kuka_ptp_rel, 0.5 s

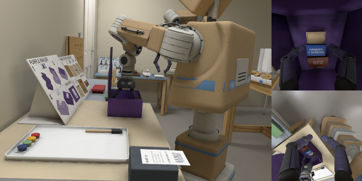R joints 137 29 -117 109 -74 35 -17, 370 -237 210, 0 1 -100, -100 -5 0, 23, tips 0 -20 146, 0 19 146. L joints 105 -9 -118 73 -65 20 33, 413 41 33, 0 0 -100, 77 64 0, 69, tips 0 43 146, 0 -43 146. Torso joints 442. Base. Camera -312 954 346, 58 -79 -19, -80 -60 6

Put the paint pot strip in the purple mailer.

R: PTP_REL {A1 0.19, A2 -0.03, A3 0.08, A4 0.01, A5 -0.10, A6 0.17, A7 0.02}
R: GRIP(23.3)
L: PTP_REL {A1 6.32, A2 5.22, A3 3.43, A4 9.37, A5 0.38, A6 0.22, A7 3.53}
L: GRIP(62.9)
L: SET_thumb({thumb_x 0.0, thumb_y -6.6, thumb_z 0.0})
L: SET_index({index_x 0.0, index_y 6.4, index_z 0.0})
SET_torso({t1 -1.1})
